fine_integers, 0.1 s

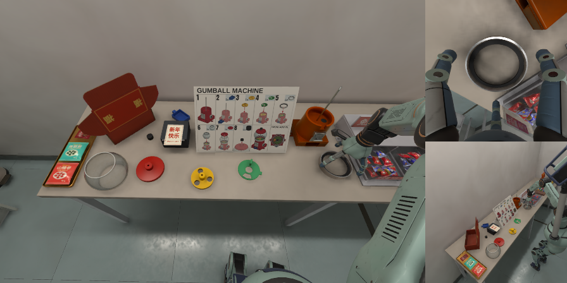R 517 -225 52, 0 0 -100, 45 -89 0, 142, tips 0 -82 146, 71 41 147, -71 41 146. Base. Camera 41 226 736, 55 12 -83, 22 -98 0
51702,-22546,5157,30527,7324,25,14210,0,-8165,14643,7149,4092,14663,-7102,4089,14624,0,0,0

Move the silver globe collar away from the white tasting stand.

51701,-22543,2856,30551,7326,26,14210,0,-8165,14640,7146,4093,14634,-7089,4074,14618,-1,1,0
